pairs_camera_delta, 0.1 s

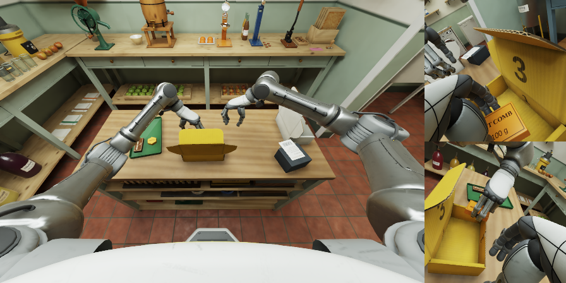R 99 -92 694, -1 72 69, -93 -26 26, 40, tips 14 22 134, 25 79 135, 7 79 135, -11 80 132. L -104 -37 728, -2 72 70, -98 -14 11, 51, tips 13 -15 134, 25 -83 135, 7 -83 135, -11 -46 60. Base. Head 0 52. Camera 1475, 0 -61 -79

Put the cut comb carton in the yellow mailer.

R: position x=-1 y=+0 z=-1 rotation rx=+0.0 ry=+0.0 rz=+0.0 grip=-1 thumb thumb_x=+0 thumb_y=+0 thumb_z=+0 index index_x=+0 index_y=+0 index_z=+0 middle middle_x=+0 middle_y=+0 middle_z=+0 ring ring_x=+0 ring_y=+0 ring_z=+0 | L: position x=-1 y=+0 z=+0 grip=-14 thumb thumb_x=+1 thumb_y=-12 thumb_z=-1 index index_x=-1 index_y=+5 index_z=+0 middle middle_x=+0 middle_y=+6 middle_z=-1 ring ring_x=+0 ring_y=+1 ring_z=+0 | base forward=+0 left=+0 turn_left=+0.0 | head pan=-0.1 tilt=-0.2
